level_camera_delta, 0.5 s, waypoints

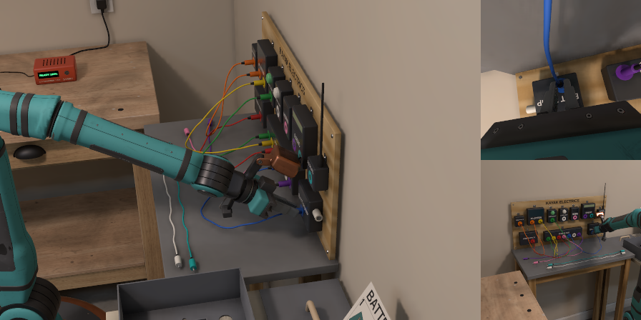R 93 1020 1428, 82 55 15, -18 0 98, 13. Camera 1088, -2 52 85, 100 3 0

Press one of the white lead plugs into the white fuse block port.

R493495498500500500515
